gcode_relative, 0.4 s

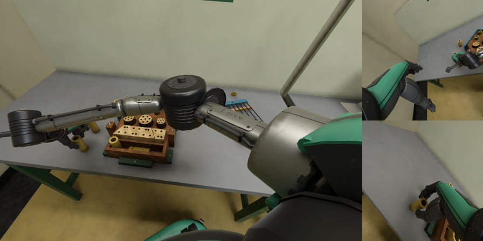R 532 132 64, 1 -1 -100, 97 -24 1, 32, tips 15 24 125, 24 71 126, 7 70 125, -10 43 57, -22 42 51. L 410 331 396, 0 0 -100, -99 16 0, 96, tips 15 12 123, 21 -106 124, 4 -106 125, -13 -107 122, -28 -104 102. Base. Head -28 43. Camera 114 -39 505, 58 -34 -74, -46 -88 4

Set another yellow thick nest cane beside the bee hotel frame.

T1 G91 G1 X0.0 Y0.0 Z0.0 A0.0 B0.0 C0.0 S51.7
T1 M100 (thumb) -0.1 -7.0 0.0
T1 M100 (index) 0.1 5.0 0.0
T1 M100 (middle) 0.0 5.9 0.0
T1 M100 (ring) -0.4 -2.8 5.0
T1 M100 (little) 1.1 -2.6 5.9
